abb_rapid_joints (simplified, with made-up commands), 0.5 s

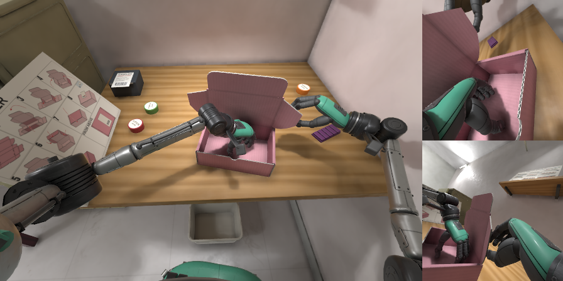R joints 26 19 3 77 102 -74 -65, 552 -163 146, 19 77 -61, 43 50 75, 14, tips 13 32 124, 21 61 125, 4 61 125, -13 61 122, -27 63 109. L joints 49 24 -62 89 43 -55 3, 516 -24 18, 6 1 -100, -64 77 -3, 62, tips 15 -7 124, 21 -84 125, 4 -84 125, -13 -85 122, -28 -87 109. Torso joints 279. Base. Head 8 45. Camera 113 12 529, 63 10 -77, 15 -99 -1
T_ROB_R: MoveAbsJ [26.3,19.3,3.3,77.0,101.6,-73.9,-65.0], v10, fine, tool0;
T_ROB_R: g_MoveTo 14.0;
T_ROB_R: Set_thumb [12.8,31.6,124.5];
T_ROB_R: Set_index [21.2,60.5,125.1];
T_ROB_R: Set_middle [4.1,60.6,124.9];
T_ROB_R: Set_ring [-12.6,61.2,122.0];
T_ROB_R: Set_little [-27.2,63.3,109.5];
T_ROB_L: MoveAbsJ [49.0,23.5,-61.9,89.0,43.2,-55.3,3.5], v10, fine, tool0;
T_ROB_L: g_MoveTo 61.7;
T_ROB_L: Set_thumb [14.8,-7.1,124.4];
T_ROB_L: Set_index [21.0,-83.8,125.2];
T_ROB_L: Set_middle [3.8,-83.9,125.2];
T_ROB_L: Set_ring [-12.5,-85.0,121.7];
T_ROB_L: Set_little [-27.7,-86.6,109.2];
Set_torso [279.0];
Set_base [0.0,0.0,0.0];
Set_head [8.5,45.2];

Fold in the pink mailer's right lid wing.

T_ROB_R: MoveAbsJ [27.1,19.2,3.0,75.7,101.6,-74.1,-65.3], v20, fine, tool0;
T_ROB_R: g_MoveTo 20.9;
T_ROB_R: Set_thumb [17.1,25.8,125.8];
T_ROB_R: Set_index [20.7,60.6,125.3];
T_ROB_R: Set_middle [4.1,60.8,125.0];
T_ROB_R: Set_ring [-12.6,61.1,122.0];
T_ROB_R: Set_little [-27.3,63.2,109.5];
T_ROB_L: MoveAbsJ [46.9,24.0,-62.2,87.3,42.7,-50.5,2.0], v30, fine, tool0;
T_ROB_L: g_MoveTo 47.1;
T_ROB_L: Set_thumb [16.8,-24.3,124.4];
T_ROB_L: Set_index [20.9,-84.0,125.2];
T_ROB_L: Set_middle [4.1,-83.9,126.1];
T_ROB_L: Set_ring [-12.5,-85.1,121.7];
T_ROB_L: Set_little [-27.1,-86.2,109.2];
Set_torso [277.9];
Set_base [-0.2,0.0,0.0];
Set_head [8.4,45.1];
